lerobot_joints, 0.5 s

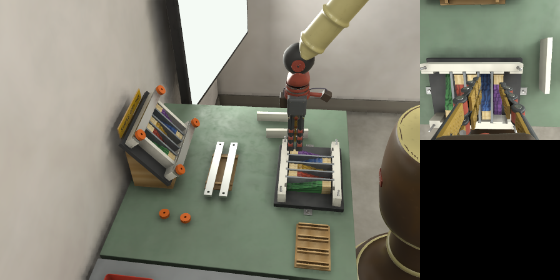R joints -3 0 37 108 3 35 -2, 472 29 110, 0 3 -100, 5 -100 -3, 34. Torso joints 186. Base. Camera 451 1081 1022, 20 -73 -65, -98 -19 -8
{"j1.pos": -2.6, "j2.pos": -0.2, "j3.pos": 37.4, "j4.pos": 107.8, "j5.pos": 2.8, "j6.pos": 34.8, "j7.pos": -2.4, "grip.pos": 26, "t1.pos": 186.1, "forward.pos": 0.0, "left.pos": 0.0, "turn_left.pos": 0.0}

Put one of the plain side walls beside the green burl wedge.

{"j1.pos": 11.1, "j2.pos": 8.0, "j3.pos": 35.9, "j4.pos": 98.7, "j5.pos": 0.7, "j6.pos": 37.0, "j7.pos": -16.7, "grip.pos": 26, "t1.pos": 186.1, "forward.pos": 0.0, "left.pos": 0.0, "turn_left.pos": 0.0}
